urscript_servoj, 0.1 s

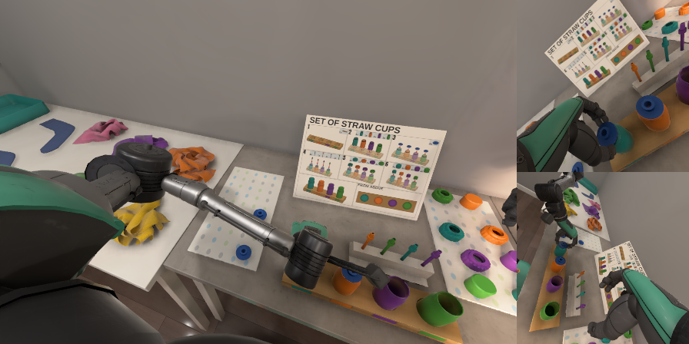R joints 106 79 -100 107 119 -64 -45, 433 -272 323, 3 0 -100, 38 92 1, 65, tips 15 7 125, 24 87 126, 7 86 125, -10 40 66, -21 39 60. L joints 61 36 -96 128 19 -95 101, 343 37 120, 2 -1 -100, -99 -13 -1, 40, tips 15 -15 125, 24 -70 126, 6 -71 125, -10 -41 59, -21 -40 53. Torso joints 390. Base. Head 28 42. Camera 80 38 614, 64 34 -69, 46 -89 -1
servoj([1.8579, 1.3752, -1.7502, 1.8656, 2.0708, -1.1240, -0.7869]) # right
rq_move(83) # right
set_thumb([0.015, 0.007, 0.125]) # right
set_index([0.024, 0.087, 0.126]) # right
set_middle([0.007, 0.086, 0.125]) # right
set_ring([-0.010, 0.040, 0.066]) # right
set_little([-0.021, 0.039, 0.060]) # right
servoj([1.0634, 0.6227, -1.6685, 2.2299, 0.3399, -1.6495, 1.7641]) # left
rq_move(148) # left
set_thumb([0.015, -0.015, 0.125]) # left
set_index([0.024, -0.070, 0.126]) # left
set_middle([0.006, -0.071, 0.125]) # left
set_ring([-0.010, -0.041, 0.059]) # left
set_little([-0.021, -0.040, 0.053]) # left
set_torso([0.390])
set_base([0.000, 0.000, 0.0000])
set_head([0.4827, 0.7415])

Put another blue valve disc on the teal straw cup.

set_thumb([0.015, 0.006, 0.125]) # right
set_ring([-0.010, 0.041, 0.065]) # right
servoj([1.0573, 0.6212, -1.6740, 2.2216, 0.3304, -1.6425, 1.7658]) # left
rq_move(188) # left
set_thumb([0.015, -0.022, 0.124]) # left
set_index([0.023, -0.066, 0.125]) # left
set_middle([0.006, -0.068, 0.125]) # left
set_base([0.000, 0.000, -0.0002])
